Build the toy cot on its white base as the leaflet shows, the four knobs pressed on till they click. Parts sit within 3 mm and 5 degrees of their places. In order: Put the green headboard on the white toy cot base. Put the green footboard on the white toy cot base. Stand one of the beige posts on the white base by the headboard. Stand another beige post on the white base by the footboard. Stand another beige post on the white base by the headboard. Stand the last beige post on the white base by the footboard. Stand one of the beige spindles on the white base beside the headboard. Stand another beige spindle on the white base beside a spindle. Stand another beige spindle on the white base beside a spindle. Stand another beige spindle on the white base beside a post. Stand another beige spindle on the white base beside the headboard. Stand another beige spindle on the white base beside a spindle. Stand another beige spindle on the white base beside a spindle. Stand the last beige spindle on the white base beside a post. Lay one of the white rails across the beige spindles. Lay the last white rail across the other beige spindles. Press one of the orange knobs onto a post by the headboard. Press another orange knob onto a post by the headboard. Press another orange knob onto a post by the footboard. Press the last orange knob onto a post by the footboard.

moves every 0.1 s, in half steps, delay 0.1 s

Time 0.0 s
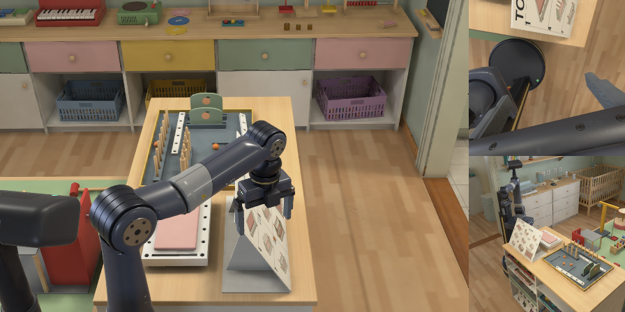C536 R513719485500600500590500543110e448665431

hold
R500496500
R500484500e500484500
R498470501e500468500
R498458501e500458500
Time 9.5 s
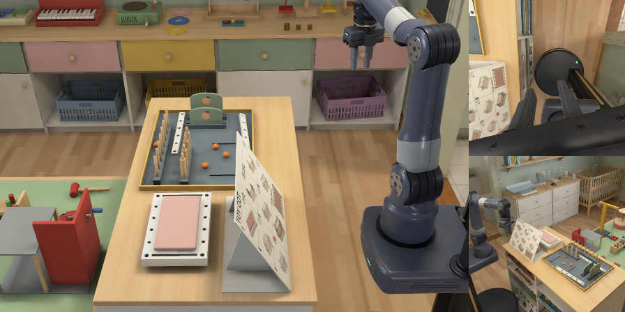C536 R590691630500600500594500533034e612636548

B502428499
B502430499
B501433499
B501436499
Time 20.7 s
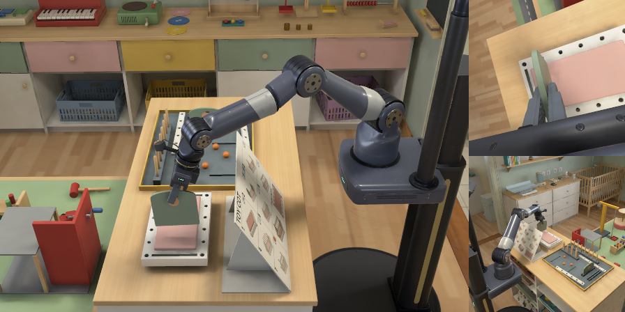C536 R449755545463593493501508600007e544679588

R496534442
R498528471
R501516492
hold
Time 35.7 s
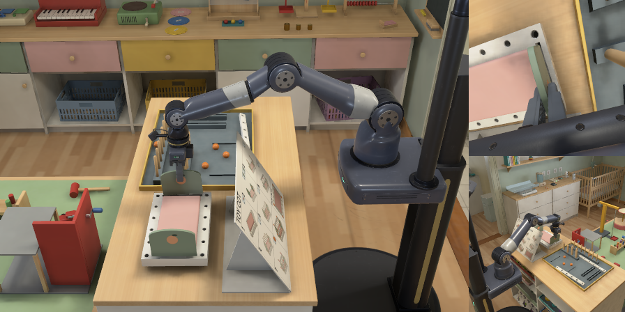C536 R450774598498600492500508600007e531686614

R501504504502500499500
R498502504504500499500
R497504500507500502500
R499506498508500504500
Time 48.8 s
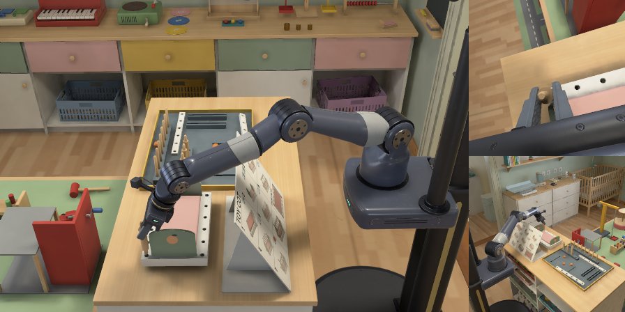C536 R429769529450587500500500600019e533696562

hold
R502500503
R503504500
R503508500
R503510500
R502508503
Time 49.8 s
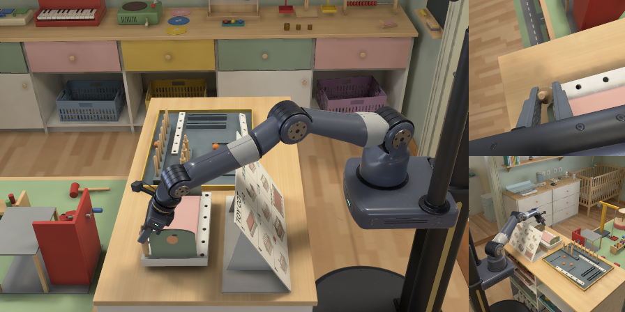C536 R429773529450587500500500600019e533697562

R502508503
R502510503
R501510502
R501508502
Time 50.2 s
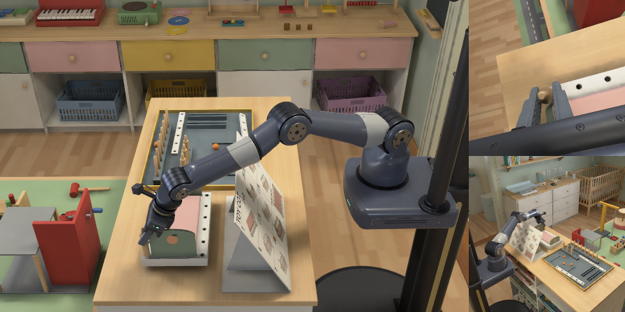C536 R429775529450587500500500600019e533698562

hold
hold
R501498502
hold
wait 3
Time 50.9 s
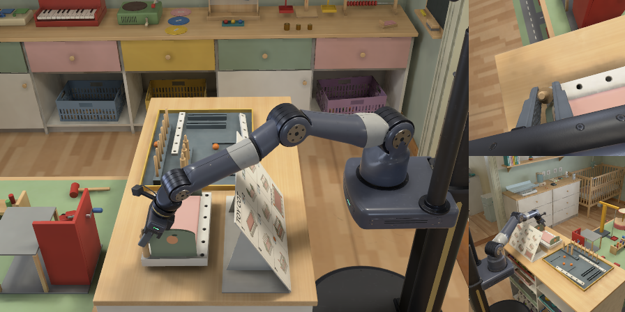C536 R429776529450587500500500600019e532699562

hold
hold
hold
R502498503500500500521
R502500503
R502502503
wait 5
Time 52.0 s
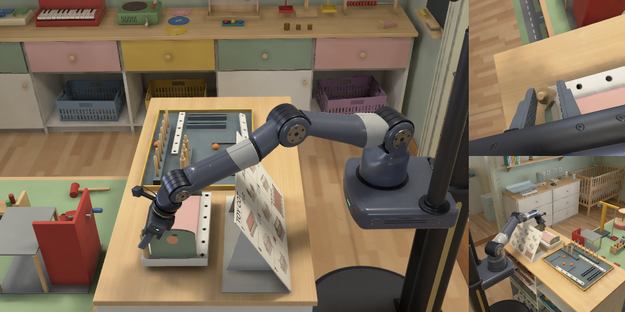C536 R429777529450587500500499600036e532700562

R503490500
R503470500
R501448502
R502440503
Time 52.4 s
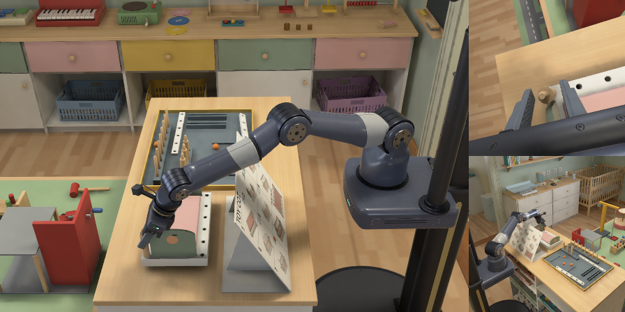C536 R429774529450587500500499600040e533698562

R503438510
R508434537
R513432566499500498500
R517450591499500496500
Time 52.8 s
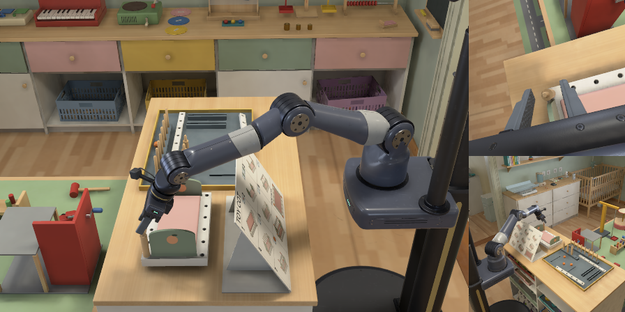C536 R429761532450587500500499600040e535690564

R520470601501500494500
R521482610
R520488608499500496500
R520494611499500496500
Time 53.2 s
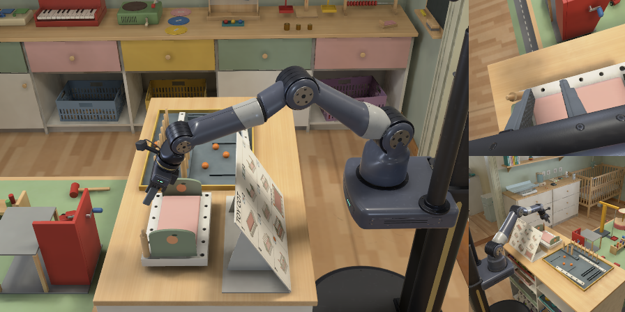C536 R433753553452588500500500600040e539676576

R520498611501500494500
R521500610501502494500
R520502608499502496500
R520504608499500496500
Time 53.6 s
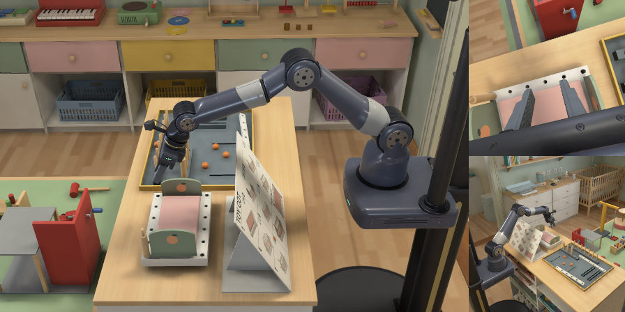C536 R436752577456590500500500600040e541670587

R521506610501500494500
R521508610
R520510608499500496500
R519510609499500496500
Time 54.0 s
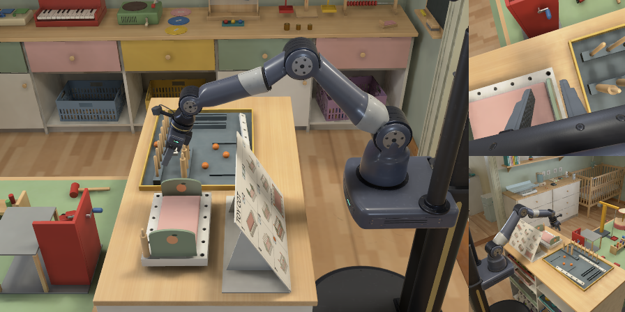C536 R440754601458591500500500600040e543667598

R519512609501502494500
R520512608
R522514607500500497500
R521518605499500496500
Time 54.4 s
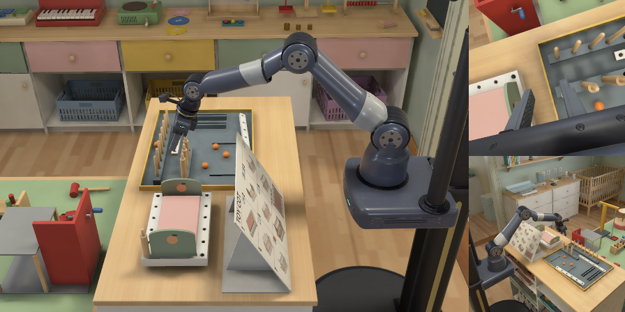C536 R444757624461592500501500600040e543669610

R519522607501500494500
R518524602
R518524589500500497500
R514526560
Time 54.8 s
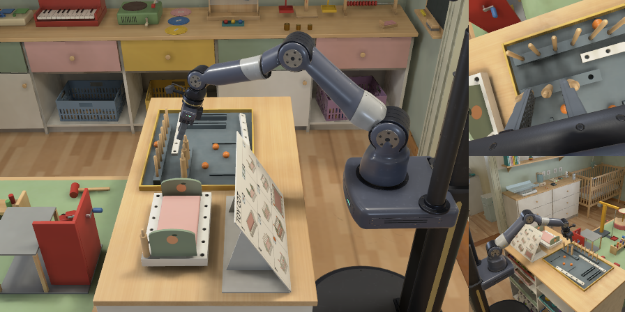C536 R447762647464593500500500600040e542674621

R507524532
R504514512502502499500
R502502503
R502498499500500500500
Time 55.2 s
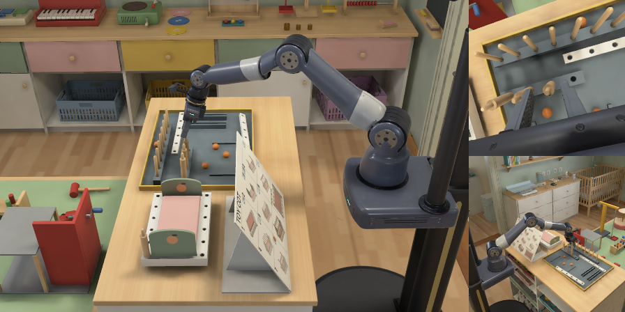C536 R449767656466594500501500600040e541678626

hold
hold
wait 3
R503498498
hold
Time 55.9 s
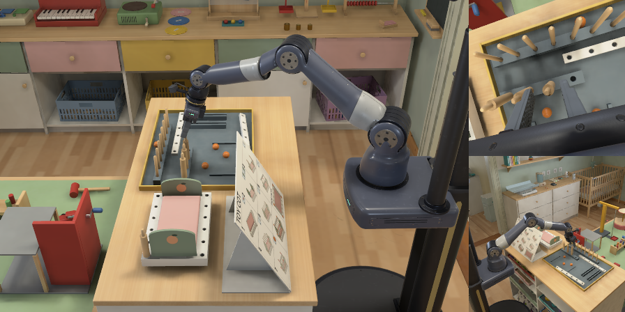C536 R449767656466594500501500600040e541678626

R502498499
hold
hold
R502508499
R502522499
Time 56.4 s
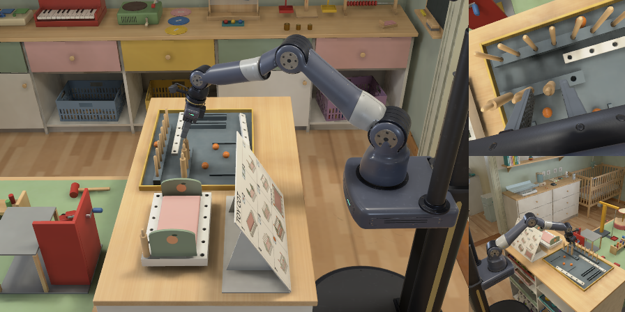C536 R449767656466594500501500600040e541678626

R502538499
R502548499
R502548499
R500540500
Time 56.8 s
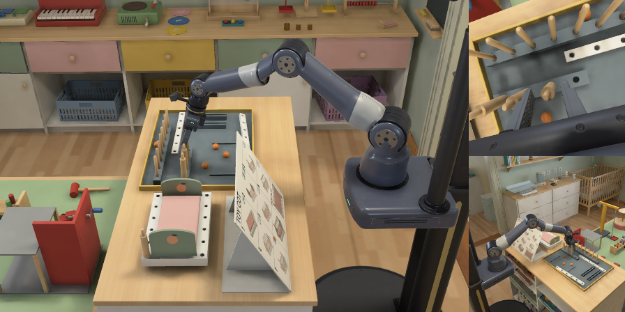C536 R449776656466594500501500600040e539681627

R502526499
hold
hold
R503498500500500500460
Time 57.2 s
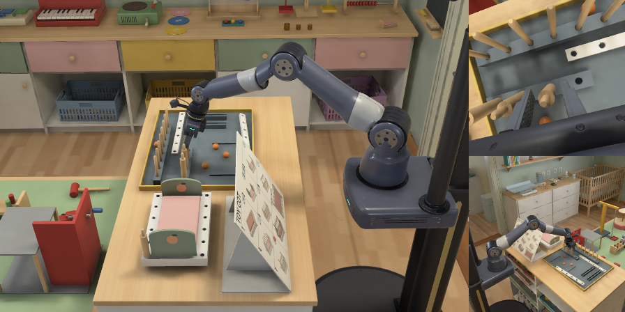C536 R449781655466594500501500600040e537684627

hold
hold
hold
hold
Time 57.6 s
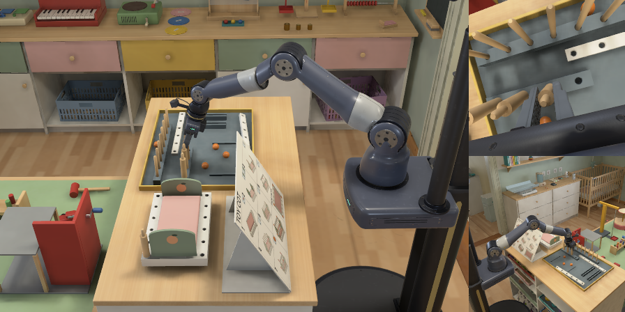C536 R449781655466594500501500600020e537684627

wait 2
R502474499
R502436499
R502406499
R501396494
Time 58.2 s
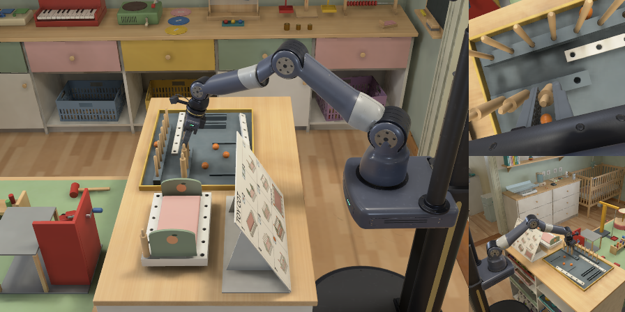C536 R449775655466594500501500600019e539681627

R495394481500498500500
R489400463500496500500
R480416442500494500500
R476434423500494500500
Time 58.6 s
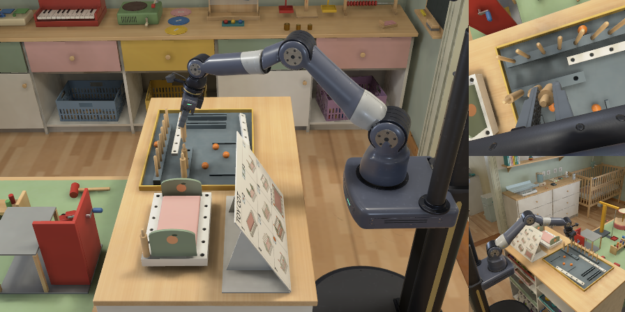C536 R447753651466594500499500600019e543673623

R470456409500492500500
R467472402500492500500
R466492397500490500500
R466504397500490500500
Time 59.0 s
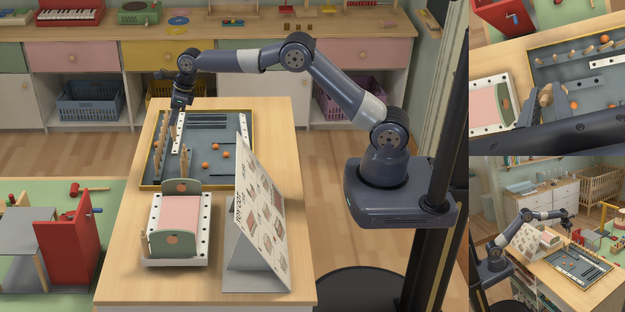C536 R441742633466594498494500600019e542671614

R468514399500490500500
R467526402500492500500
R468538406498492501500
R470552412498492501500
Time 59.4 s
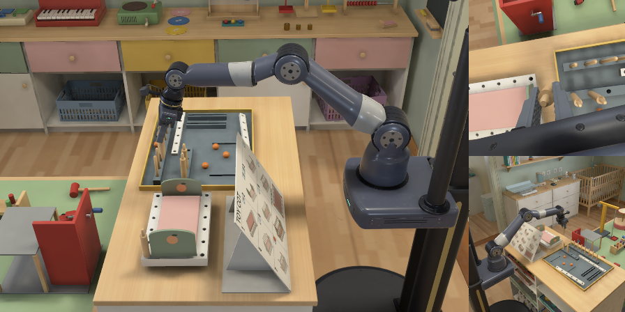C536 R433746610467594496487499599019e536677604

R480568437500494500500
R491586469500496500500
R500580493
R503560500
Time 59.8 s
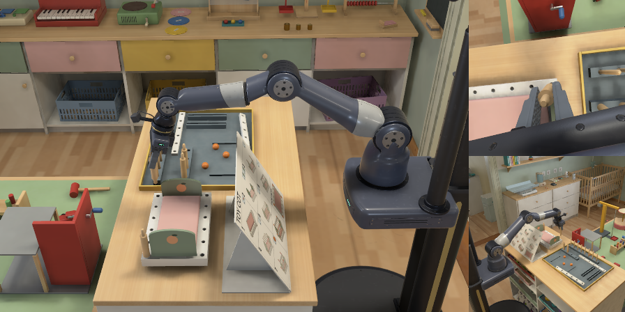C536 R428761596467594495482500598019e531686598

R501530502
R504512502
hold
hold
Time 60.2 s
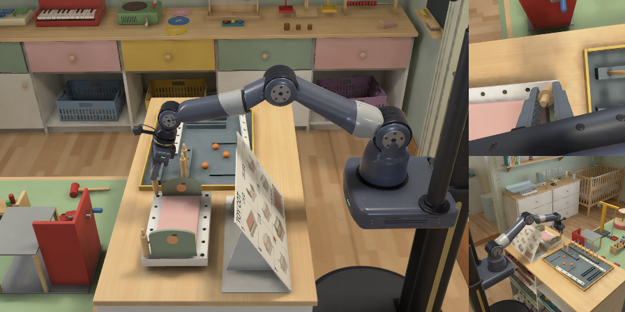C536 R429769596467594494482500598019e529689598

hold
hold
R501498502
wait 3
R504498502
R507498502
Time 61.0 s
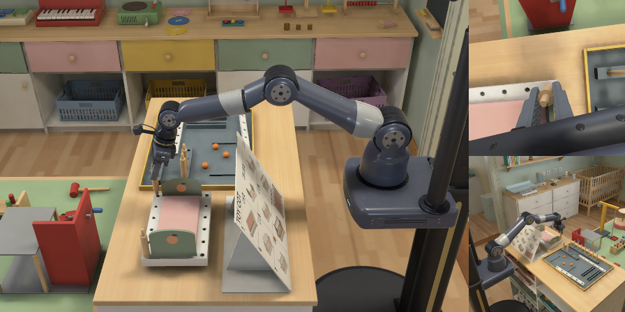C536 R429769597467594494482500598019e529689598

R506502501
R503506500
R503510500
R503510500
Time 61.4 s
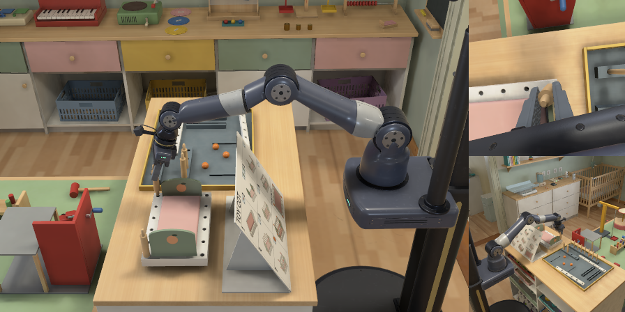C536 R429770597467594494482500598019e529688598

R503510500
R503508500
R503508500
R501510502
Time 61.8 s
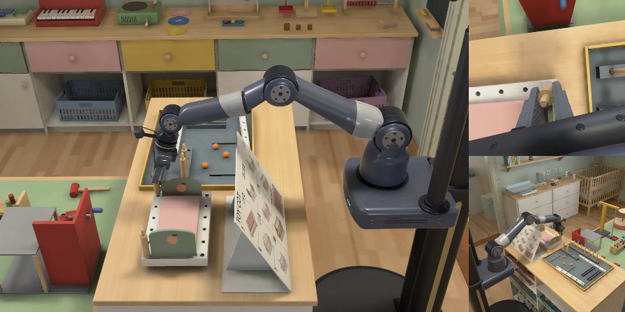C536 R429773597467594494482500598019e529689598

R501510502
R501508502
R503510500
R503510500
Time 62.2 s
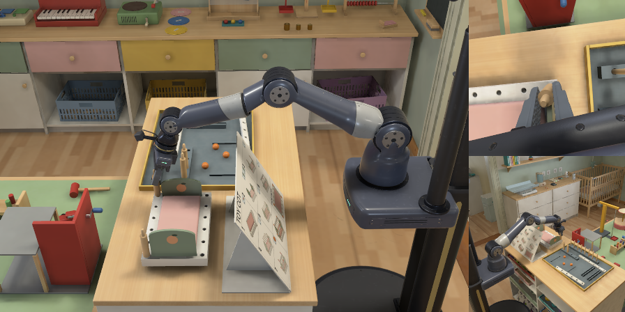C536 R429775597467594494482500598019e528690598

R503506500
R501502502
hold
hold
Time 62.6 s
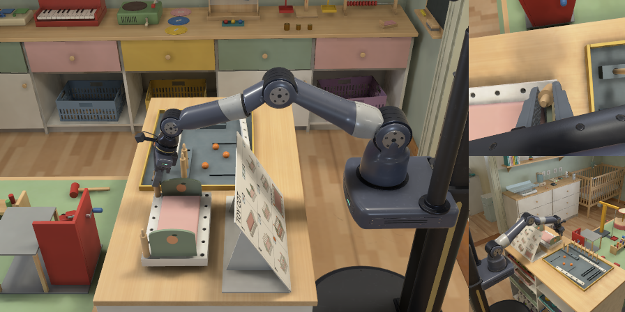C536 R429776597467594494482500598019e528691598

R501498502
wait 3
R503498500500500500521
R503500500
R501502502501500502500
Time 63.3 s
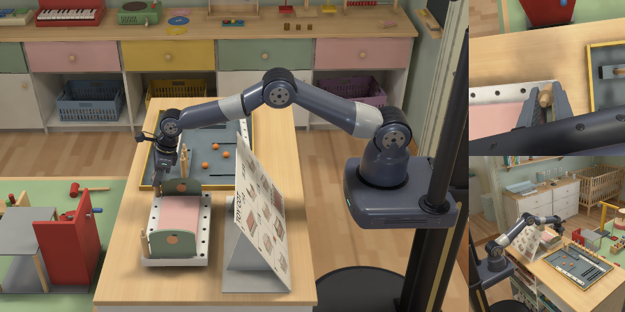C536 R429776597467594494482500598021e528691598

hold
hold
hold
R503494500
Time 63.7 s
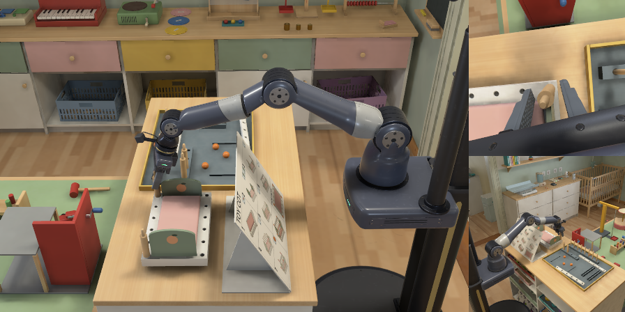C536 R429777597467594495482499598040e528691598

R503476500
R503454500
R503440500
R504438502500498500500
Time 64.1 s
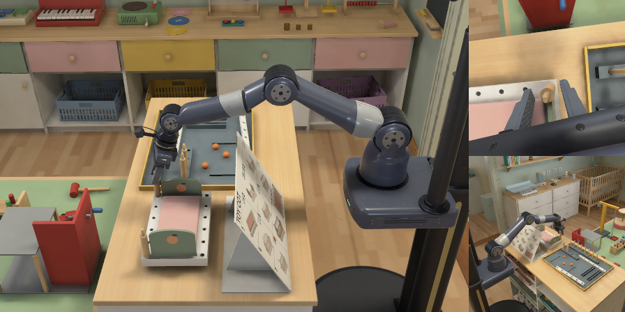C536 R429770597467594495482499598040e529689598

R517444515501488494500
R532450528501476489500
R541464537503470485500
R543478540505468484500
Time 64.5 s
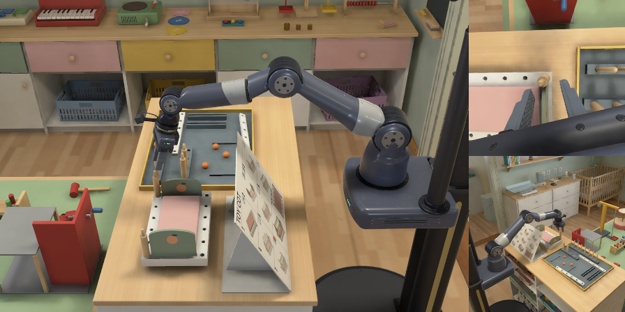C536 R434759601472596492470500596040e532683600

R542490541506466485500
R540494542506466485500
R537496542509466485500
R536500543509466485500
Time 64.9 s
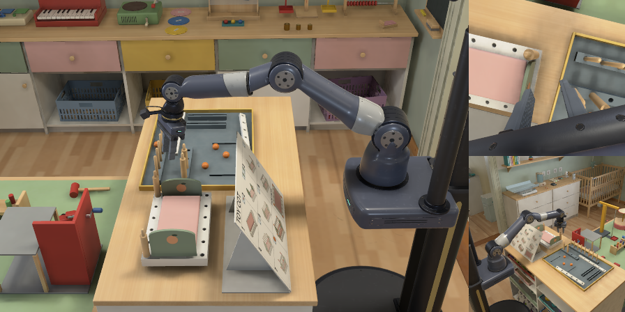C536 R442757609485599491447500585040e533682605

R532502541509468485500
R527502542510466487500
R523504543511466489500
R520504545513468490500
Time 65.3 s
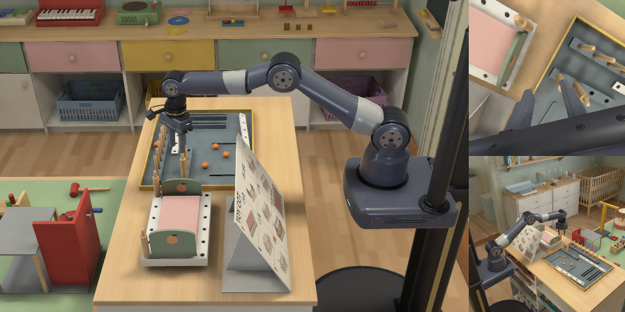C536 R448758619497600497427500569040e533684608

R516504543514468489500
R511506544514466489500
R507510545514466492500
R505510546515466493500
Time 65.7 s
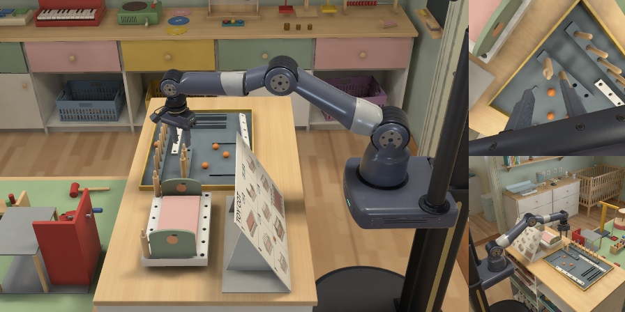C536 R450759628504600507412500548040e531687610

R504512545515466493500
R501514544516468495500
R499522544515468496500
R496532541515470496500
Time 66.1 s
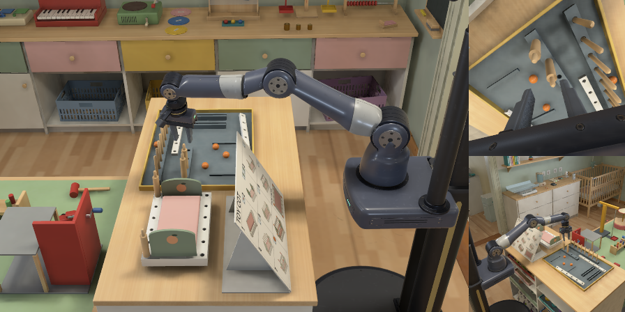C536 R450762638505598519403500525040e530690612

R498544527509482498500
R500552510504494502500
R503554500
R502548499500500500500
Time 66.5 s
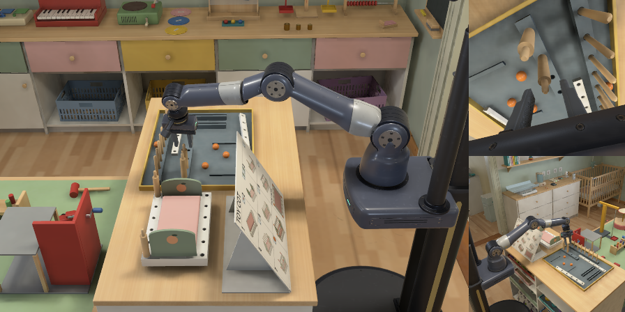C536 R450773643503597525401500514040e529694613

R502538499
R503528500
R503514500
hold
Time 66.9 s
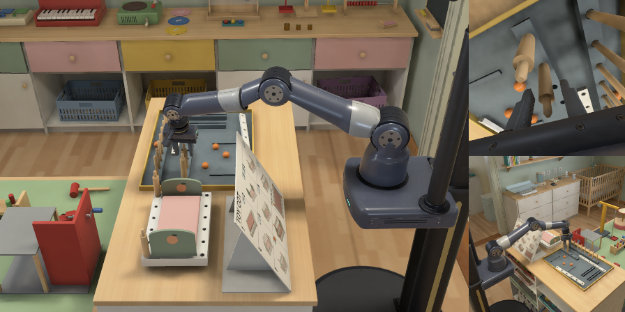C536 R450781643504597525401500514040e527697613

hold
R502498499500500500460
hold
hold
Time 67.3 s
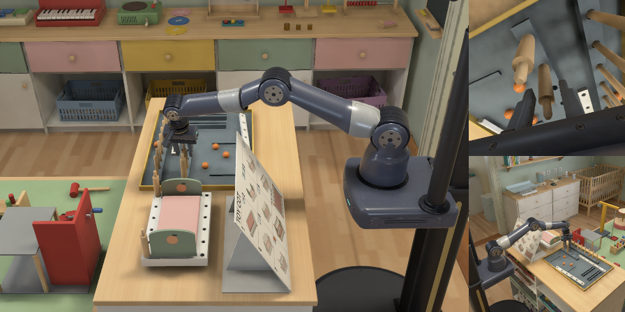C536 R450781643504597525401500514032e527698613

hold
hold
hold
R501494502
R501464502
